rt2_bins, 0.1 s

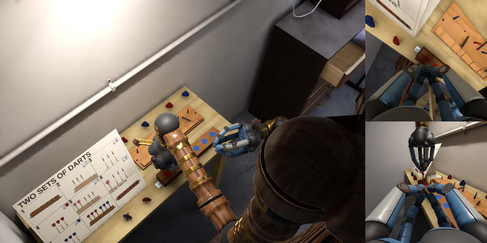R 442 -77 110, 42 91 -2, 64 -31 -71, 15, tips 0 -17 179, 17 0 179, 0 17 179, -17 0 179. L 520 135 125, 0 0 -100, 100 -9 0, 0, tips 0 9 179, 9 0 180, -1 -10 179, -9 0 179. Base. Camera 46 575 1431, 37 -40 -84, -70 -71 3

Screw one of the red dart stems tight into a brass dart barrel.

0 128 128 128 128 128 128 235 128 128 128 128 128 128 128 128 128 128 128 128 128 128 130 128 128 128 255 128 128 128 128 128 128 128 128 128 128 128 128 128 128 128
